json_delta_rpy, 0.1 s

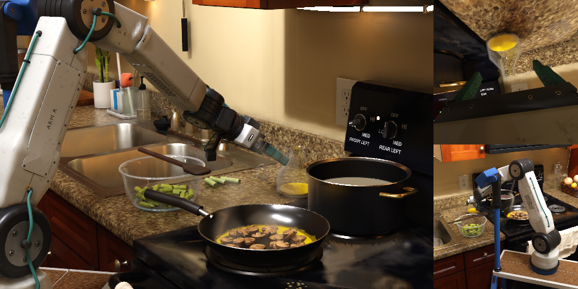R 627 580 105, 63 49 -60, -61 79 0, 110. Camera 881 -1125 559, -22 95 -24, 98 22 -2

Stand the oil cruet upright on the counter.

{"done": true}
